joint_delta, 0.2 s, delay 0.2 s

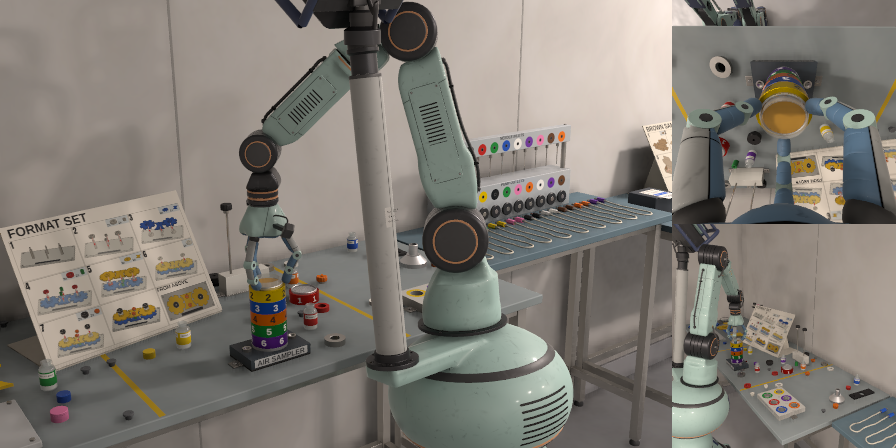R joints -47 2 126 -8 47 -8, 234 254 1015, -1 0 -100, 51 86 0, 57, tips 0 -37 147, 31 18 146, -32 18 146. Torso joints 269. Base. Camera -1051 988 1539, 79 -55 -27, -58 -81 -2

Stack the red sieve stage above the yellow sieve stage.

R560473476513545427531t500485500i514508500m487508500 B500500500
